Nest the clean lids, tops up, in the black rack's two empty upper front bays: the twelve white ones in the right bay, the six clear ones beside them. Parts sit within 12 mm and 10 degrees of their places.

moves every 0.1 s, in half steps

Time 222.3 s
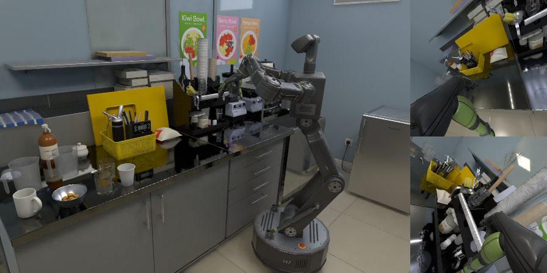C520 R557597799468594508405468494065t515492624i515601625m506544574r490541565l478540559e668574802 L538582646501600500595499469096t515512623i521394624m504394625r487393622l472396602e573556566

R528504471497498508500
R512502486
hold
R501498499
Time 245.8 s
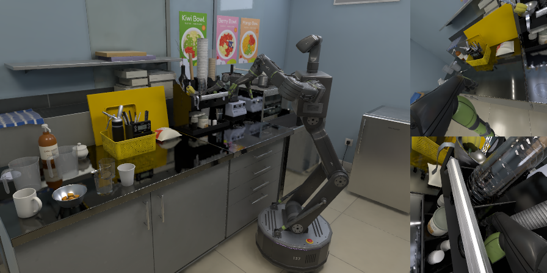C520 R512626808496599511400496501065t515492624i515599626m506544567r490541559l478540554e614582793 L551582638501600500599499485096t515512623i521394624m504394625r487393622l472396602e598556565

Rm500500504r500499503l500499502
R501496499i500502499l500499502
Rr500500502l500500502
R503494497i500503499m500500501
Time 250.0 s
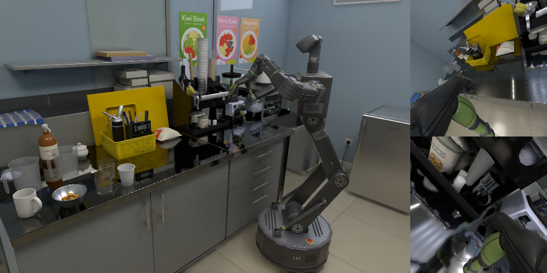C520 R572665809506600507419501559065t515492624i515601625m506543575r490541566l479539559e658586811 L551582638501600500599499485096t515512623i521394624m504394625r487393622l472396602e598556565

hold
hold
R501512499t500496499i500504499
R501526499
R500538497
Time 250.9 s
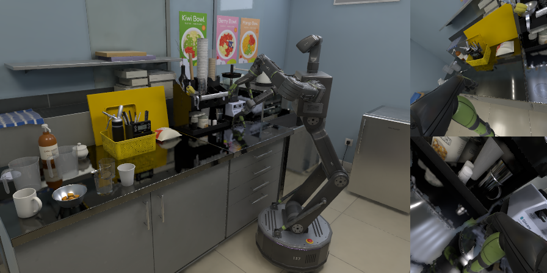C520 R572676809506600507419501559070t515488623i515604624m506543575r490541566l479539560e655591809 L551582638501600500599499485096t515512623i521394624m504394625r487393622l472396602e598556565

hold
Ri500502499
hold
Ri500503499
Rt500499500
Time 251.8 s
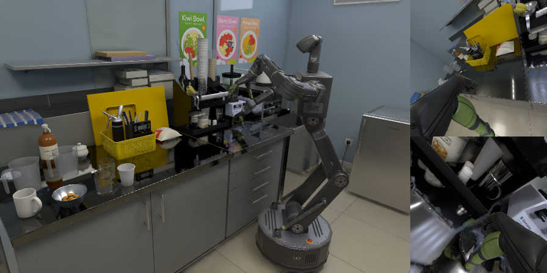C520 R572676809505600508419500559060t514496625i515598624m506543575r490541566l479539559e655591809 L551582638501600500599499485096t515512623i521394624m504394625r487393622l472396602e598556565

Rt500498500
Rt500501500i500492502m500500497r500500498l500500498
Rt501502501r500500497
Rt501508502i500493501m500500497l501500497
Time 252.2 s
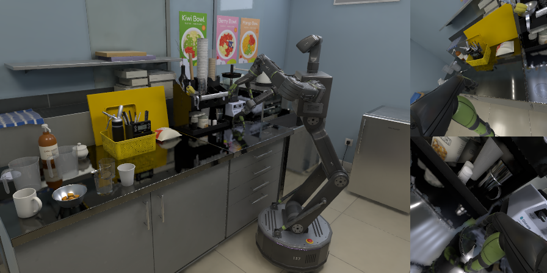C520 R572676809505600508419500559061t514494624i515595625m506544572r490541564l478539558e655591809 L551582638501600500599499485096t515512623i521394624m504394625r487393622l472396602e598556565

R501488499m500500497r500500497
R501474499t501507501m500500497r500500497l501501498
R499448496t500506501m500500497l500501498
R495422491m500500497r500501498
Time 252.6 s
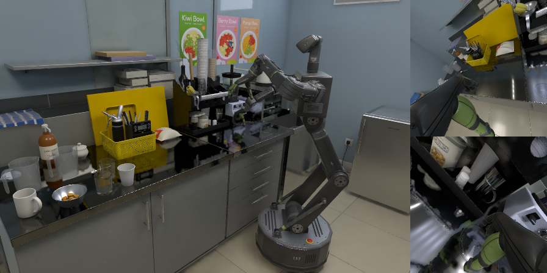C520 R572668808505600508419500559060t515494625i515595625m506544568r490541561l479540555e656589810 L551582638501600500599499485096t515512623i521394624m504394625r487393622l472396602e598556565

R486404483500492503500
R478396474501482507500
R471398467504476510500
R466402461504474513500
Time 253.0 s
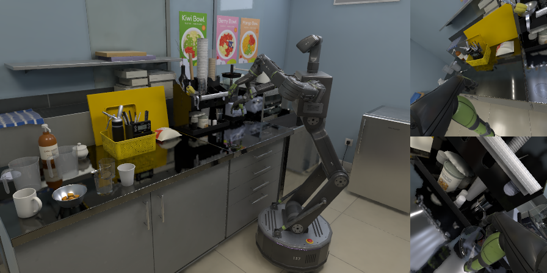C520 R566647803498599510412494547060t515494625i515595625m506544567r490541560l479540555e659582812 L551582638501600500599499485096t515512623i521394624m504394625r487393622l472396602e598556565

R462406456504472516500
R459408454504470516500e493482501
R459410454504470516500
R457408455502470514500
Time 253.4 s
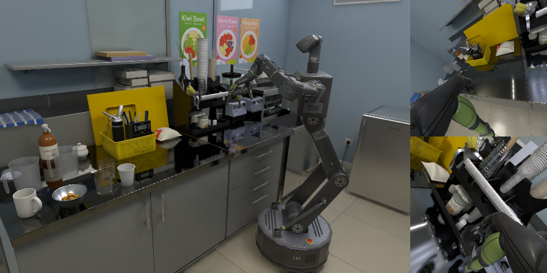C520 R556627793485598511405482526060t515494625i515595625m506544567r490541560l479540555e658579812 L551582638501600500599499485096t515512623i521394624m504394625r487393622l472396602e598555565

R457408455504470513500
R457408455504472516500
R454410461504470516500
R450414470504468516500
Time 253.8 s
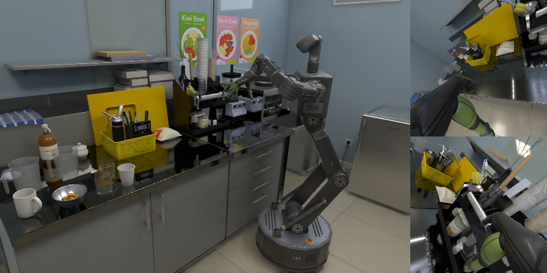C520 R545608785472596509404472504060t515494625i515595625m506544567r490541560l479540555e653578812 L551582638501600500599499485096t515512623i521394624m504394625r487393622l472396602e598556565

R439424494504478507500
R426436521503488494500e421490481
R418454544502498484500e407484472
R419472563502504482500
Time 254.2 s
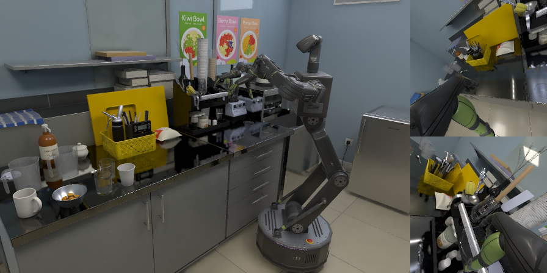C520 R528596791477597509403477496060t515494625i515595625m506544567r490541560l479540555e637575808 L551582638501600500599499485096t515512623i521394624m504394625r487393622l472396602e598556565

R426484570502506479500
R433488569503506480500
R445490558502506484500
R461494543503506489500
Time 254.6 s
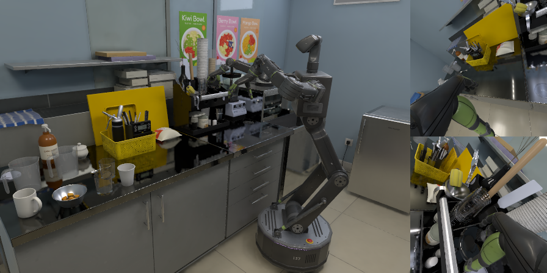C520 R515594804491599509400491500060t515494625i515595625m506544567r490541560l479540555e618570797 L551582638501600500599499485096t515512623i521394624m504394625r487393622l472396602e598556565

R478496526503504494500
R493498513503502497500
hold
hold
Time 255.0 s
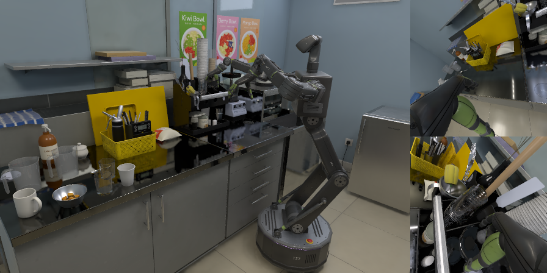C520 R513594806493599511400493500060t515494625i515595625m506544567r490541560l479540555e612568793 L551582638501600500599499485096t515512623i521394624m504394625r487393622l472396602e598555565

hold
hold
hold
R504498499
hold
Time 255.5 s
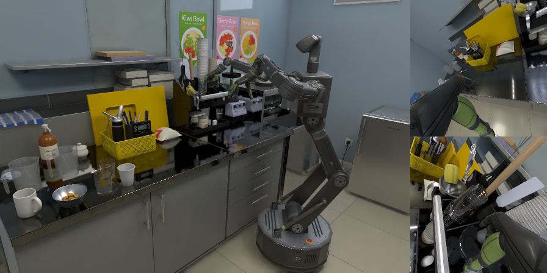C520 R513594807493599511400493501060t515494625i515595625m506544567r490541560l479540555e612568793 L551582638501600500599499485096t515512623i521394624m504394625r487393622l472396602e598556565

hold
hold
R504506499
R503516497
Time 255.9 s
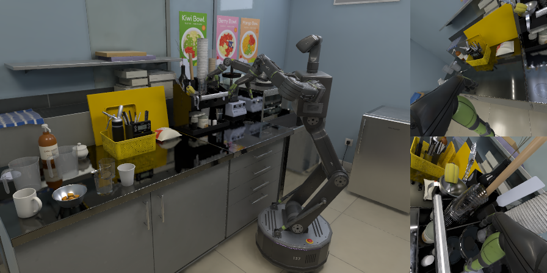C520 R513595807493599511400493501060t515494625i515595625m506544567r490541560l479540555e613569793 L551582638501600500599499485096t515512623i521394624m504394625r487393622l472396602e598556565

R501526499t499506501i501494501r499500499l500500499
R501532499
R501540499499500499500
R501546499
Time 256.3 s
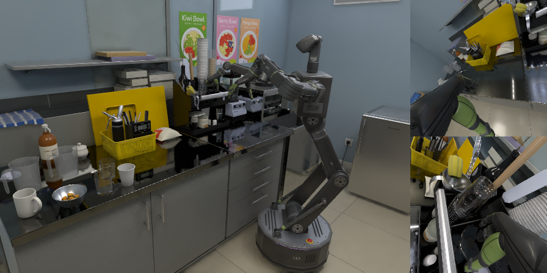C520 R513603807494599510400494501060t514494624i516595626m506544567r490541559l478540554e613572794 L551582638501600500599499485096t515512623i521394624m504394625r487393622l472396602e598556565

R500556500
R501564501
R501570501499500499500
R501566501497500497500e497524491
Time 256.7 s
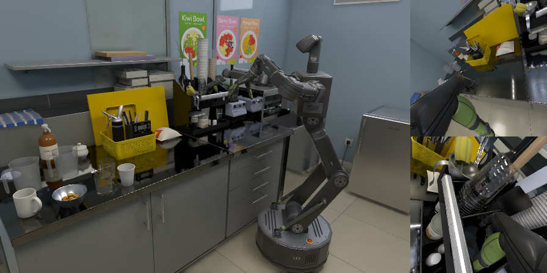C520 R512618807495599509400495501060t514494624i516595626m506544567r490541559l478540554e614579794 L551582638501600500599499485096t515512623i521394624m504394625r487393622l472396602e598556565

R501550499e496514493
R501532499t501507501
R501514499
R504504499
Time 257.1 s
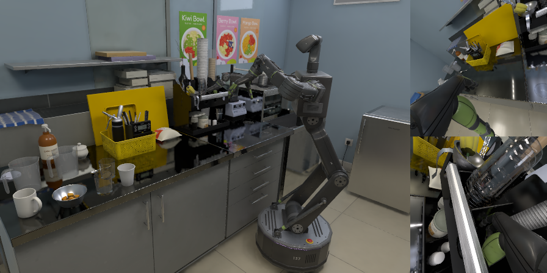C520 R512625807495599509400495501060t514495624i516595626m506544567r490541559l478540554e614581793 L551582638501600500599499485096t515512623i521394624m504394625r487393622l472396602e598555565

hold
hold
Rt501506501i499494500
hold
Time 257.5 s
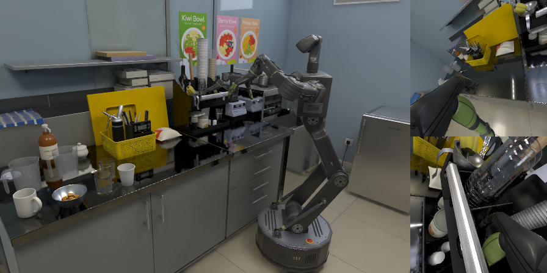C520 R512625807495599509400495501060t514494624i515595625m506544567r490541559l478540554e614581793 L551582638501600500599499485096t515512623i521394624m504394625r487393622l472396602e598556565

hold
Rt500503501i500497501
R501496499t499500500i501500500
Rt500498500i501502501
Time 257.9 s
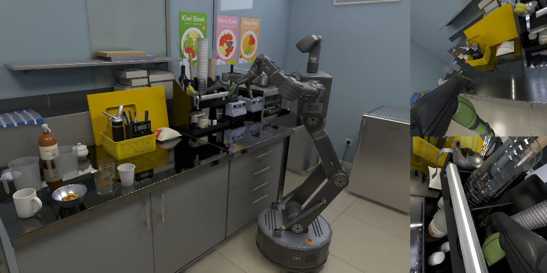C520 R512625807495599509400495501061t514493624i515596625m506544567r490541559l478540554e614581793 L551582638501600500599499485096t515512623i521394624m504394625r487393622l472396602e598556565

Rt500496499i501504500
hold
Rt500499500i500504499m500500502r500500502l500500502
Rt501501501i500503500m500500505r500499504
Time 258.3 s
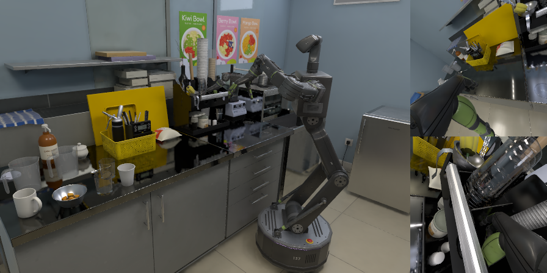C520 R512624807495599509400495501067t514490624i516601625m506544568r490541560l478540555e614581793 L551582638501600500599499485096t515512623i521394624m504394625r487393622l472396602e598556565

Rm500500506r500499505
Rr500499504l500500502
Rm500500502
Rm500500501
R504496499m500500501r500500501l501500502
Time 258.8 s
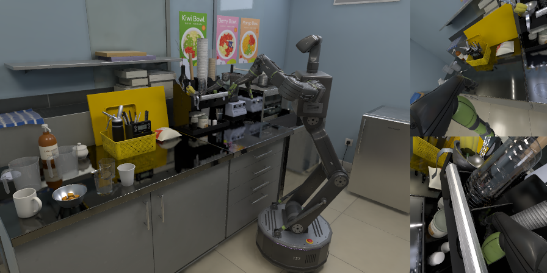C520 R512624807495599509400495501066t515491624i516602625m506543573r490540565l478540557e614581793 L551582638501600500599499485096t515512623i521394624m504394625r487393622l472396602e598556565

R504494499
Rm500500501
R501482499l500499501
R501462499
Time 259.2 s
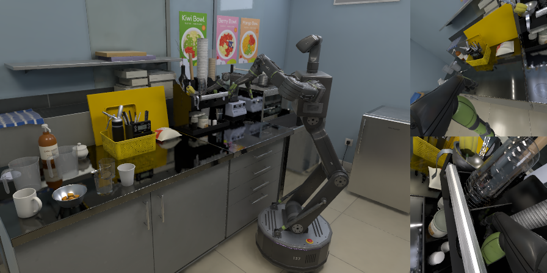C520 R512623807495599509400495501066t515491624i516602625m506543574r490540566l478540559e614581793 L551582638501600500599499485096t515512623i521394624m504394625r487393622l472396602e598556565

R503434497
R503408497
R507392493l501500500
R516392485499500501500
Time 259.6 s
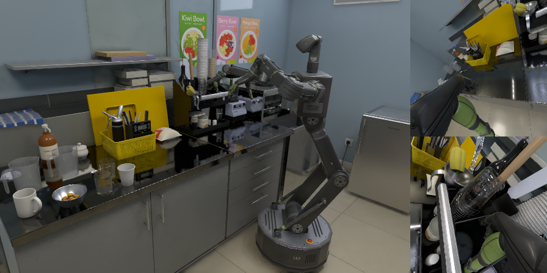C520 R513605807495599509400495501066t515491624i516602625m506543574r490540566l478539559e613573793 L551582638501600500599499485096t515512623i521394624m504394625r487393622l472396602e598555565

R530420474498498507500
R546462459501496513500e558504544
R557494449501496516500
R565502438499496520500
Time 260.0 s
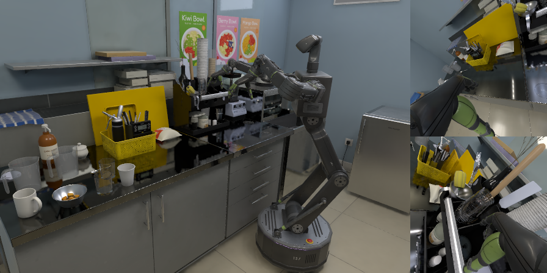C520 R521595799487599509401487499066t515491624i516602625m506543574r490540566l479539559e624572801 L551582638501600500599499485096t515512623i521394624m504394625r487393622l472396602e598556565

R574508427498494521500
R577510416498494524500
R572510407498492524500
R559510400500490511500
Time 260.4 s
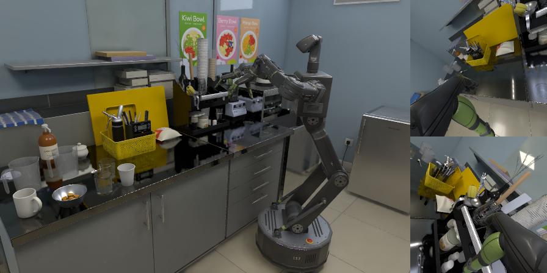C520 R536597782469595508405469495066t515491624i516602625m506543574r490540566l479539559e642577809 L552582638501600500599499485096t515512623i521394624m504394625r487393622l472396602e598556565

R545508397500488497500
R531508393502486490500e469498491
R523506390503484486500
R519506389502486484500
